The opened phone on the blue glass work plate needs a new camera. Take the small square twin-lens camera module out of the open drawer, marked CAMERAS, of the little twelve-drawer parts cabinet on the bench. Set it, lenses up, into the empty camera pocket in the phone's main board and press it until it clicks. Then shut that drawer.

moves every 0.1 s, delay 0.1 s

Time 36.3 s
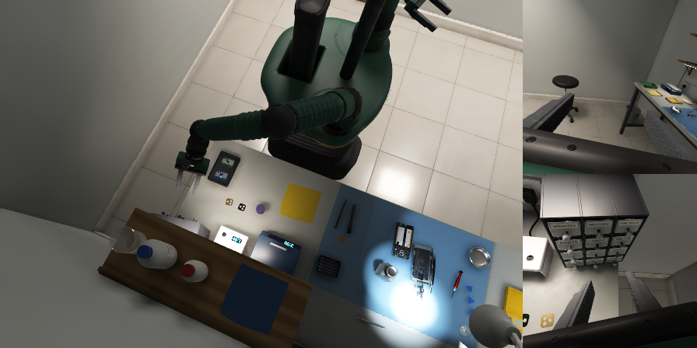C571 R431778329466579449406472519050e515679347 L687744497574519436435498424110e627657521

hold
hold
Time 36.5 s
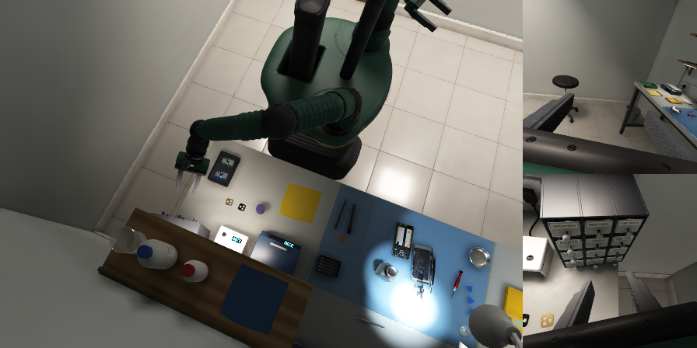C571 R431778329466579449406472519050e515679347 L687744497574519436435498424110e627657521

done
